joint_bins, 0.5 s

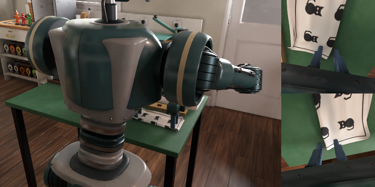R joints 71 25 -101 93 70 -73 -17, 432 -78 33, 2 -1 -100, 100 0 2, 29. L joints 70 31 -99 96 67 -73 -19, 435 109 36, 5 0 -100, -100 0 -5, 28. Torso joints 459. Base. Camera -522 -348 634, 82 38 -42, 43 -90 2

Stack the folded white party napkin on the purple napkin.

126 127 127 126 127 130 127 67 126 128 128 125 128 130 128 65 128 128 128 128
